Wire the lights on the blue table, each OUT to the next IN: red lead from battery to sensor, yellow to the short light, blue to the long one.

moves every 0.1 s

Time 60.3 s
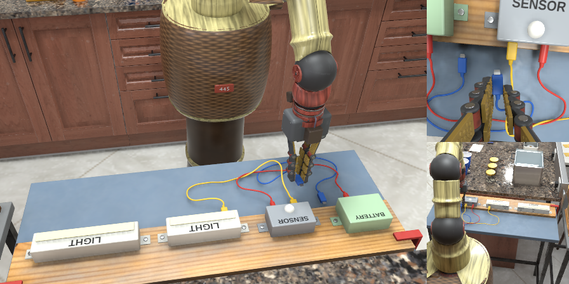C540 R550667427500600500404500472013e531515489

R441498493501503500500
R441499492500503500500
R441499493499502501500
R441498494499502501500
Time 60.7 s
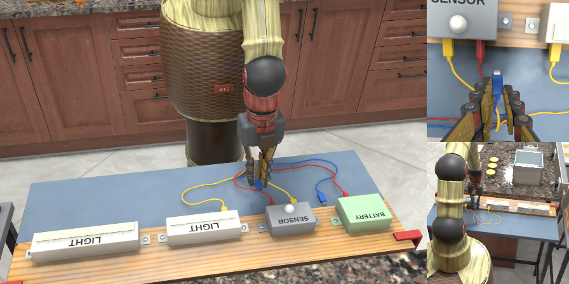C540 R529667424501600500403501475013e518514487

R441497494500502501500
R441498494500503501500
R441499493
R441500493500502501500
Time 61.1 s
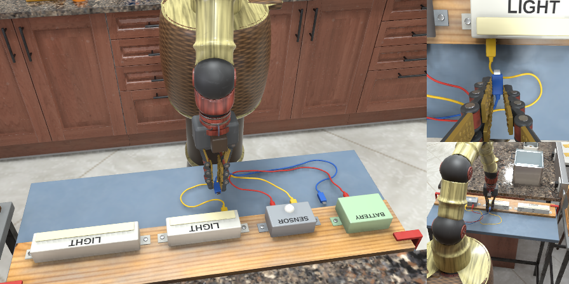C540 R501667420501600500402501479013e504514485

R442502492500502501500
R446506492500503501500
R460516488
R477523484
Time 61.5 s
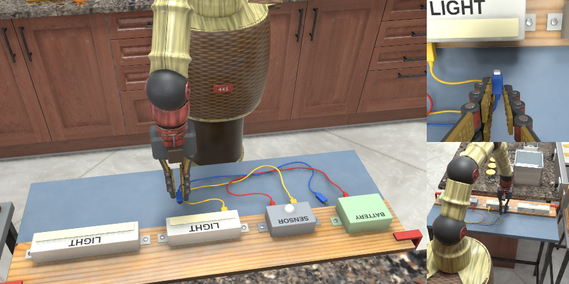C540 R482672415501600501402501482013e492519482

R492519482
R500507483
R503498490
hold
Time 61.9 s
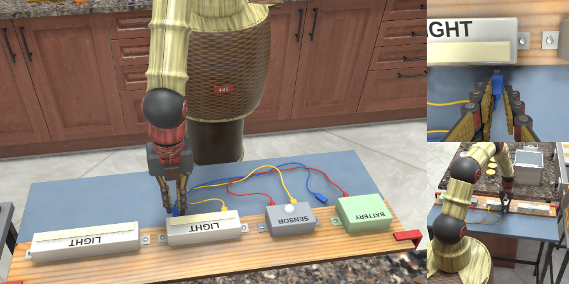C540 R481676410500600501402500482013e491526477

hold
R500498501499500500500
R500499501
R501499501
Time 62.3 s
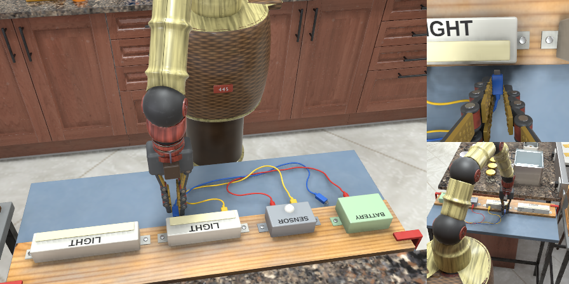C540 R481676410500600500402500482013e491526477

hold
hold
R501498498
R501498495
